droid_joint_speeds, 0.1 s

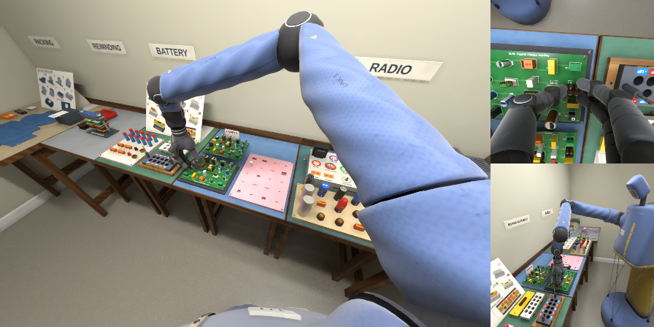R joints 108 1 -111 88 -70 18 114, 746 183 877, 0 -1 -100, 45 89 -1, 15, tips 0 -20 177, 15 17 178, -15 18 178. Torso joints 603. Base. Head -7 43. Camera 140 -11 1424, 72 -9 -69, -12 -99 0

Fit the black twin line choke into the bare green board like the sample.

[-0.02, -0.02, -0.01, -0.01, 0.01, -0.02, 0.01, 1.00, 0.000, 0.000, 0.000, 0.000, 0.000, 0.000, 0.000, 0.000, 0.000, 0.000, 0.000, 0.000, 0.00, 0.00, 0.00]
